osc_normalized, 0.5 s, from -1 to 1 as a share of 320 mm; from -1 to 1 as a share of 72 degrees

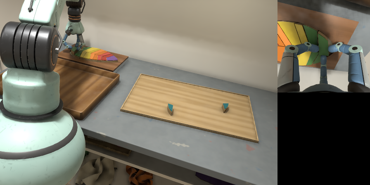R 586 265 51, -1 1 -100, 31 95 0, 26, tips 0 -23 132, 19 11 133, -17 9 132. Base. Camera -535 -459 600, 82 26 -51, 35 -93 10

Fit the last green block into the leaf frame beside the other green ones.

[0.006, -0.006, -0.021, 0.010, -0.058, -0.001, 0.84, 0.000, 0.000, 0.000, 0.000, 0.000, 0.000, 0.000, 0.000, 0.000, 0.000, 0.000, 0.000]
